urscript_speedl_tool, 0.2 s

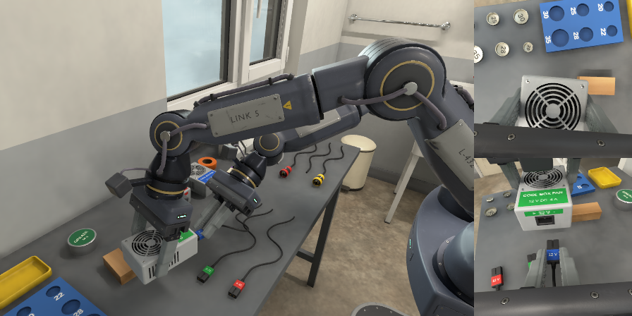R -43 429 476, -58 57 -57, -70 0 71, 17. L -130 408 382, -22 95 -22, -70 0 72, 75. Camera 508, 3 48 88, 100 -6 0

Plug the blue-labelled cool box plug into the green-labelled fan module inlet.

speedl(in_tool([0.082, -0.021, -0.055, 0.00, 0.00, 0.00]), a=5) # right
rq_move(255) # right
speedl(in_tool([0.000, 0.000, 0.000, 0.00, 0.00, 0.00]), a=5) # left
rq_move(121) # left
